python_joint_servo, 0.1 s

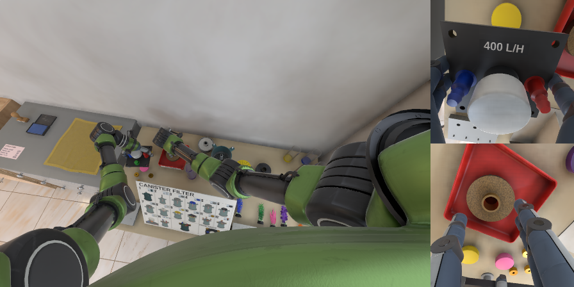R joints -38 26 54 -21 -49 -143, 553 118 96, -7 0 -100, -98 -18 7, 62, tips 0 -55 154, 12 23 158, -12 24 158. L joints 15 23 62 35 -104 63, 562 286 111, 0 0 -100, -26 -97 0, 113, tips 0 64 146, 12 -66 147, -12 -66 147. Torso joints 759. Base. Head -14 63. Camera 96 -14 984, 44 -11 -89, -25 -97 0
right.servo_j([-0.665, 0.452, 0.950, -0.364, -0.861, -2.488])
right.gripper.move(0.062)
right.move_thumb(0.000, -0.055, 0.154)
right.move_index(0.012, 0.023, 0.158)
right.move_middle(-0.012, 0.024, 0.158)
left.servo_j([0.259, 0.393, 1.076, 0.608, -1.811, 1.092])
left.gripper.move(0.113)
left.move_thumb(0.000, 0.064, 0.146)
left.move_index(0.012, -0.066, 0.147)
left.move_middle(-0.012, -0.066, 0.147)
torso.move(0.759)
base.move(0.000, 0.000, 0.000)
head.move(-0.250, 1.097)

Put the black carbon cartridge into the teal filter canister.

right.servo_j([-0.665, 0.452, 0.956, -0.362, -0.867, -2.491])
right.gripper.move(0.067)
right.move_thumb(0.000, -0.061, 0.152)
right.move_index(0.012, 0.024, 0.158)
right.move_middle(-0.012, 0.025, 0.158)
left.servo_j([0.258, 0.392, 1.082, 0.608, -1.815, 1.095])
left.gripper.move(0.098)
left.move_thumb(0.000, 0.019, 0.146)
left.move_index(0.012, -0.030, 0.149)
left.move_middle(-0.012, -0.030, 0.149)
head.move(-0.249, 1.097)
